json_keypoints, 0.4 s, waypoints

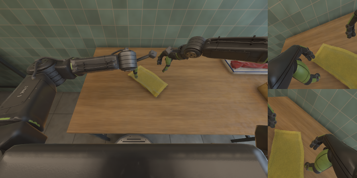R 534 -173 114, -5 17 -98, 97 25 0, 50, tips 15 15 124, 24 79 125, 6 79 125, -10 40 66, -21 39 60. L 486 -7 114, 6 -20 -98, -97 -24 -1, 50, tips 15 -15 124, 24 -79 125, 7 -80 125, -10 -40 66, -22 -39 60. Base. Head 0 57. Camera 93 -1 545, 54 0 -84, 0 -100 0
{"right": {"points": [539.3, -193.2, 232.1, 500.2, -181.4, 114.0, 567.6, -164.0, 113.9], "thumb": [15.0, 14.6, 124.5], "index": [23.8, 78.9, 125.3], "middle": [6.4, 79.4, 125.1], "ring": [-9.9, 40.4, 66.4], "little": [-21.0, 38.9, 59.5]}, "left": {"points": [478.8, 17.2, 231.4, 451.8, -15.6, 113.9, 519.5, 1.4, 114.3], "thumb": [14.9, -14.6, 124.1], "index": [23.7, -79.1, 125.1], "middle": [6.5, -79.7, 125.0], "ring": [-9.8, -40.1, 66.2], "little": [-21.5, -39.2, 59.7]}, "base": [0.0, 0.0, 0.000], "head": [-0.002, 0.999]}

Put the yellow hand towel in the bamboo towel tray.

{"right": {"points": [562.9, -162.8, 183.6, 514.2, -153.2, 69.0, 568.3, -109.2, 70.9], "thumb": [15.0, 14.4, 124.5], "index": [23.7, 79.0, 125.2], "ring": [-10.0, 40.5, 66.3], "little": [-20.7, 38.8, 59.6]}, "left": {"points": [453.9, -17.7, 182.3, 453.3, -69.1, 68.4, 508.3, -25.9, 70.1], "thumb": [15.0, -14.5, 124.1], "index": [23.7, -79.2, 125.0], "ring": [-9.8, -40.1, 66.4], "little": [-21.3, -39.2, 59.8]}, "base": [0.1, 0.1, 0.000]}
